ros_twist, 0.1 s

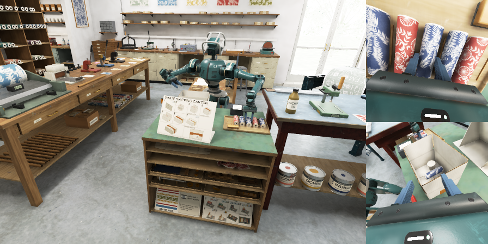R 513 -127 239, 0 87 -50, 100 0 -1, 70. L 477 549 35, 21 8 -97, 32 -95 -1, 40. Base. Camera 2136 871 786, -78 -45 -44, -51 86 1

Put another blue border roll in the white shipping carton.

right_twist: {linear: {x: 0.000, y: 0.000, z: 0.000}, angular: {x: 0.00, y: 0.00, z: 0.00}}
right_gripper: {position: 0.070}
left_twist: {linear: {x: 0.000, y: 0.000, z: 0.095}, angular: {x: 0.00, y: 0.00, z: 0.00}}
left_gripper: {position: 0.033}
cmd_vel: {linear: {x: 0.000, y: 0.000}, angular: {z: 0.00}}
